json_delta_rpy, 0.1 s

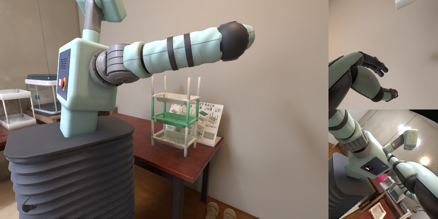R 386 -269 1139, -37 32 -87, -65 58 49, 24, tips 47 87 63, 22 118 84, 4 129 85. L 596 261 1130, 76 57 -31, -65 65 -40, 39, tips 13 -14 105, 20 -65 106, 5 -65 106. Base. Camera -145 -707 1109, 62 74 -24, 77 -64 2

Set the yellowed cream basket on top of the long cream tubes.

{"left": {"position": {"x": -6.4, "y": 12.4, "z": -18.6}, "rotation": {"roll": -2.4, "pitch": 0.5, "yaw": 1.2}}}
